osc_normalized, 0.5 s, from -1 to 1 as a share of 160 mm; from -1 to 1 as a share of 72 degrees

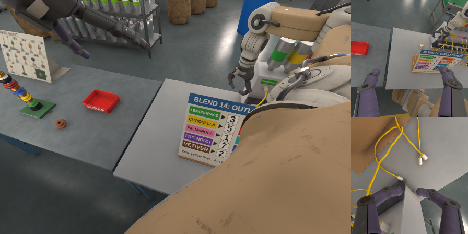R 232 -633 178, -2 -7 -100, 97 -25 0, 26, tips 0 -22 130, 0 21 131. L 366 -166 501, 11 -57 -82, -83 -51 25, 126, tips 0 75 146, 0 -74 147. Base. Head -45 52. Camera 69 -58 648, 43 -43 -79, -71 -71 0

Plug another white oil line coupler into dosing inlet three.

[0.052, 0.021, -0.054, 0.011, -0.009, -0.089, 0.58, 0.000, 0.000, 0.000, 0.000, 0.000, 0.000, 0.000, 0.001, 0.000, 0.000, 0.000, 0.000, -1.00, 0.000, 0.000, 0.000, 0.000, 0.000, 0.000, 0.000, 0.000, 0.000, 0.000, 0.000]
